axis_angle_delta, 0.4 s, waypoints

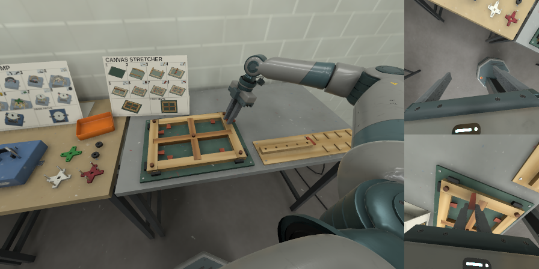R 596 -387 71, 7 29 -95, -100 5 -5, 21. L 340 433 302, 0 0 -100, 28 -96 0, 128. Base. Head -25 46. Camera 127 -34 566, 63 -29 -72, -42 -91 0

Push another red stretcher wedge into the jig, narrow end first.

right position: 3.5 5.2 -3.0; rotation: 0.29 0.23 -0.93 11.5; gripper: 1.8
left position: 0.0 0.0 0.0
base: 0.0 0.0 0.0
